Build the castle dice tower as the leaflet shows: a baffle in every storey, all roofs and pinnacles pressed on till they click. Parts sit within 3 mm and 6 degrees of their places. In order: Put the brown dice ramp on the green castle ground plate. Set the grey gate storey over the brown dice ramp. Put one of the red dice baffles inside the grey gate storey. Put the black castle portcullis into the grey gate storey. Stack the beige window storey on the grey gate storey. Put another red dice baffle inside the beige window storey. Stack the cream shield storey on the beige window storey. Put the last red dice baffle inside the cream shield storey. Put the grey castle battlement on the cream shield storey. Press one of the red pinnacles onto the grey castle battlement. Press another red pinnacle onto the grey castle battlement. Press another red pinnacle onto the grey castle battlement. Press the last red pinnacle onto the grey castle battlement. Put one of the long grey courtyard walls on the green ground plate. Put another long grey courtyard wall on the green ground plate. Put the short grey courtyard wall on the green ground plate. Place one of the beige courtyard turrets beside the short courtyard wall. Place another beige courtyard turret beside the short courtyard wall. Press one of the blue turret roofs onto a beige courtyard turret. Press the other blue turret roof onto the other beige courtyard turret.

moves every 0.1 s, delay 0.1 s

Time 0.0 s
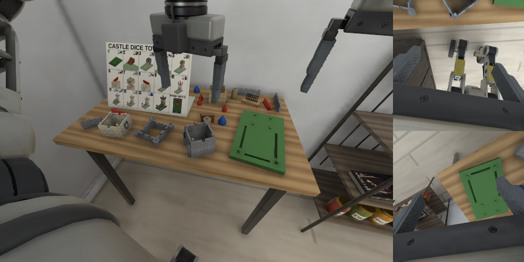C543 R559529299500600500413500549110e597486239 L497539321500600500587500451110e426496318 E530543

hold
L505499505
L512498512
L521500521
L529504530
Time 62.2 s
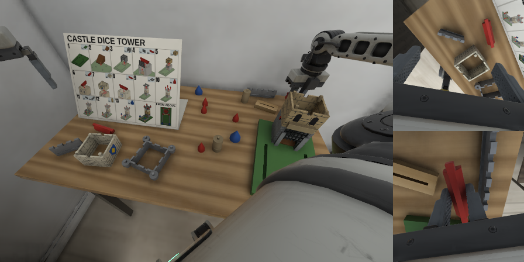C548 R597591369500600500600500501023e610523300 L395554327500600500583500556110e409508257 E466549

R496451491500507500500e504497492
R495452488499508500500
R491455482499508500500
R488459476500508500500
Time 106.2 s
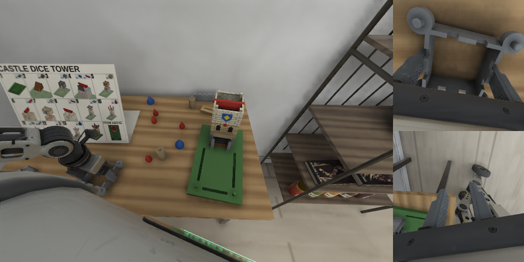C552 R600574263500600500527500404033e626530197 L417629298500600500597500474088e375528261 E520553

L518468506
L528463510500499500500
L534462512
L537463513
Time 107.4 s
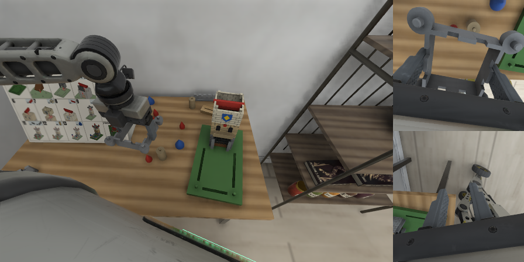C552 R600575263500600500527500404033e626530197 L461585313500600500597500477088e389527295 E520553

L545474516500499500500e540484538
L546475516e541483533
L546477516500499499500
L547478516
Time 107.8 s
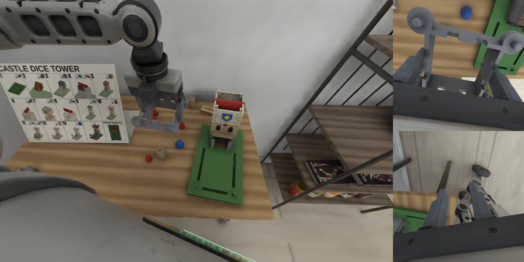C552 R600574263500600500527500404033e626530197 L481573320499600500598501478088e406519312 E520553

L548481516
L549484517
L549487518500499500500
L549491518
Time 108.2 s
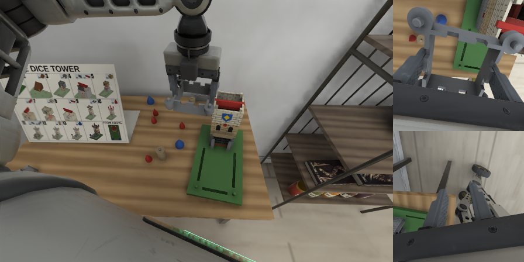C552 R600574263500600500527500404033e626530197 L502566327500600499598500479088e427514322 E520553

L549498517501499499500e548495506
L547505516
L535513513
L521518508
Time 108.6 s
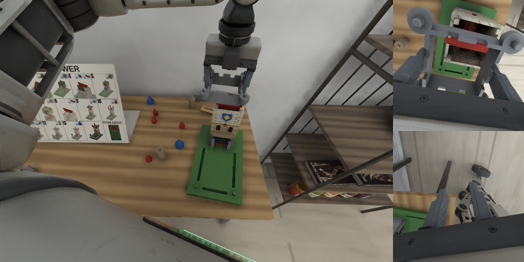C552 R600574263500600500527500404033e626530197 L522565334500600500598500480088e449512325 E520553

L508513505
hold
hold
hold
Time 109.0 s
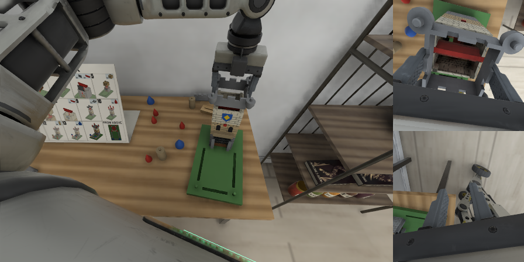C552 R600574263500600500527500404033e626530197 L526570336500600500598500480088e454515325 E520553

L500500500
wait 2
L500502499
L500503499
L500505499499499501500
L500506500
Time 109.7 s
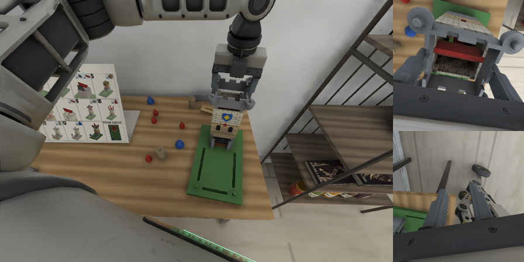C552 R600574263500600500527500404033e626530197 L526571335500600500598500480088e454515325 E520553

L500507500500500500500
L500507500
hold
hold
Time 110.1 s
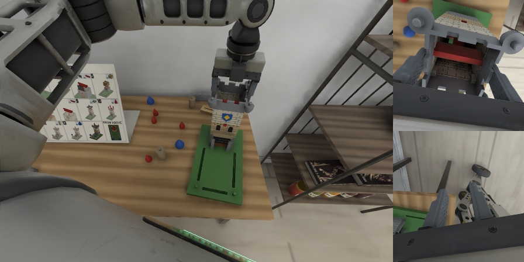C552 R600574263500600500527500404033e626530197 L526573336500600500598500481088e455517326 E520553

hold
L500502500500500500516
hold
hold
hold
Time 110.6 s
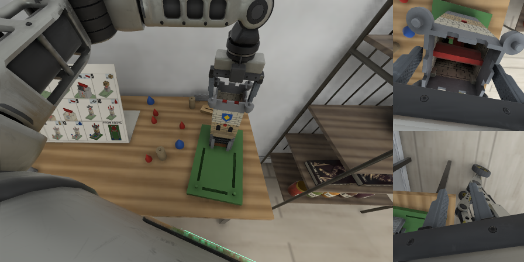C552 R600574263500600500527500404033e626530197 L526574335500600500598500481104e454517326 E520553

L500493500
L500481501
L500468506500498500500
L500458513501497500500e502478495
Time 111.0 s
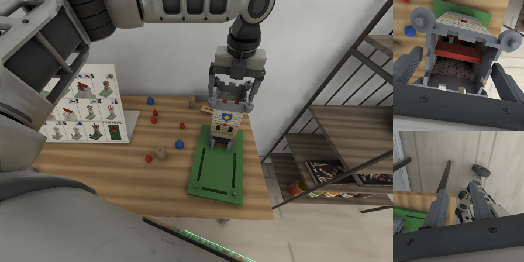C552 R600574263500600500527500404033e626530197 L526570336500600500598500481104e454516325 E520553

L498457523502496500500
L496463535502495500500
L493476543501496500460
L489489548501496500460
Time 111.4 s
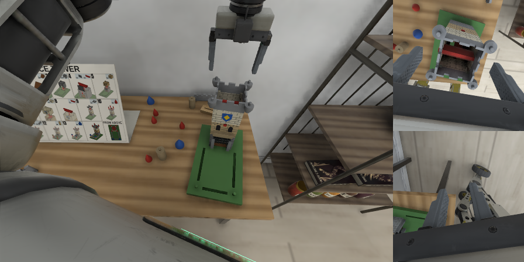C552 R600574263500600500527500404033e626530197 L525553346500600502599500487104e457508323 E520553

L485502549502495500460
L481512548502495500475
L477520545502496500500
L474527540502496500500
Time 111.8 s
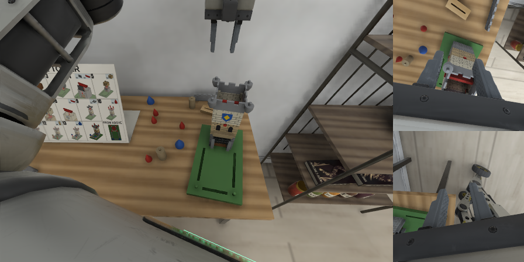C552 R600574263500600500527500404033e626530197 L519552366500600503600500493043e461509323 E520553

L471531534503496500500e490513504
L469534528503496500500
L467535523502495500500
L465537518502495500500
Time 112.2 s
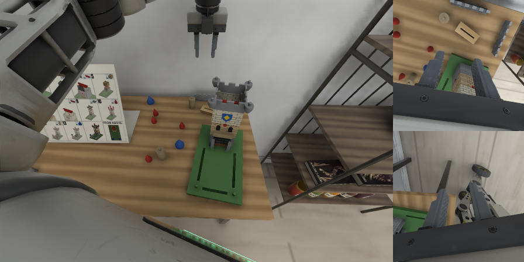C552 R600574263500600500527500404033e626530197 L507565381500600506600500499043e458516325 E520553

L464537513502496500500
L463537508502496500500
L462537503502495500500
L461537499502495500500e465512497
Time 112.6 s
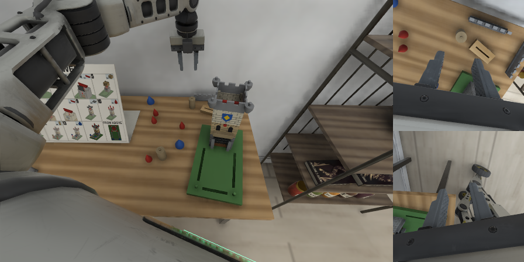C552 R600574263500600500527500404033e626530197 L491581387500600509600500506043e446524326 E520553

L461536496502496500500
L461535493501496500500
L462535490501495501500
L462534487502495501500
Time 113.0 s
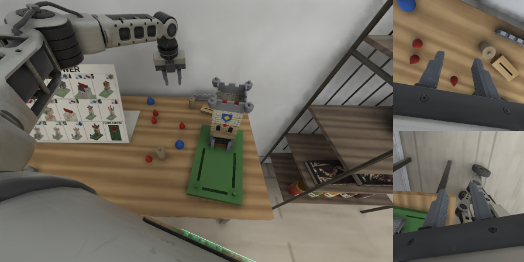C552 R600575263500600500527500404033e626530197 L474597386499599511599500513043e431530324 E520553

L462533484502496500500
L463532483501496500500
L469529484e476504487
L477524486500499500500
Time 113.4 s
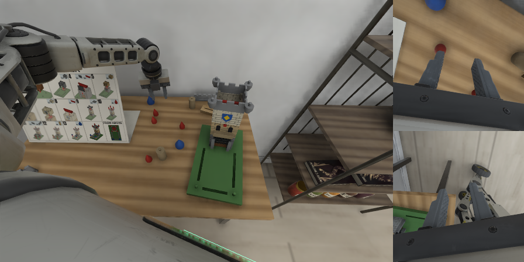C552 R600574263500600500527500404033e626530197 L458612379497599513598500520043e416535318 E520553

L486515491
L494507496
hold
hold
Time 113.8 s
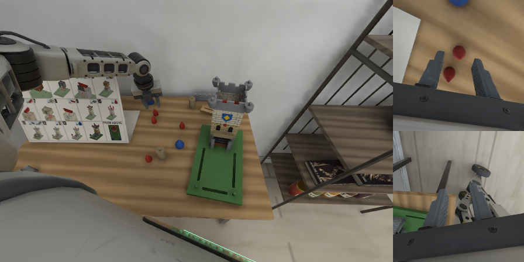C552 R600574263500600500527500404033e626530197 L451619375497599513598500521043e411536316 E520553

L501511501
L502522501
L501526500
L501523500
